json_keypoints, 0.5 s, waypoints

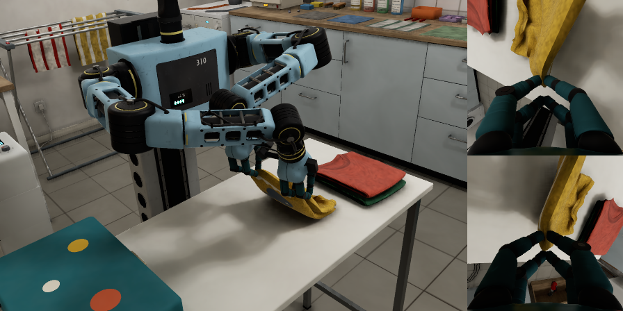R 501 25 121, -12 34 -93, -29 88 36, 0, tips 19 -8 131, 19 8 132, -19 6 132, -19 -3 132. L 333 12 121, -11 34 -93, 29 -89 -36, 0, tips 18 5 132, 19 -12 132, -19 -6 130, -19 3 131. Base. Camera 1087 -632 688, -69 55 -47, 64 76 -6
{"right": {"points": [514.6, -16.3, 232.8, 503.8, 16.0, 117.3, 497.9, 33.7, 124.5], "thumb": [18.8, -8.2, 131.2], "index": [18.6, 7.9, 132.2], "middle": [-18.6, 6.0, 131.7], "ring": [-18.6, -2.9, 132.2]}, "left": {"points": [346.6, -28.9, 232.9, 335.9, 3.0, 117.3, 330.0, 20.8, 124.5], "thumb": [18.5, 4.8, 132.2], "index": [18.6, -11.5, 131.8], "middle": [-18.6, -6.0, 130.4], "ring": [-18.6, 3.0, 130.7]}, "base": [0.0, 0.0, 0.000]}

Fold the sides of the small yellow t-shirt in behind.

{"right": {"points": [508.7, 18.0, 277.9, 503.7, 34.1, 158.7, 497.5, 52.6, 163.1], "thumb": [18.1, 24.8, 107.8], "index": [18.6, -38.4, 89.6], "middle": [-18.6, -37.9, 90.4], "ring": [-18.6, 41.8, 87.8]}, "left": {"points": [340.6, 4.3, 278.4, 335.5, 20.8, 159.2, 329.4, 39.3, 163.7], "thumb": [18.4, -29.9, 105.5], "index": [18.6, 35.5, 91.8], "middle": [-18.6, 34.5, 92.8], "ring": [-18.6, -38.1, 91.6]}}
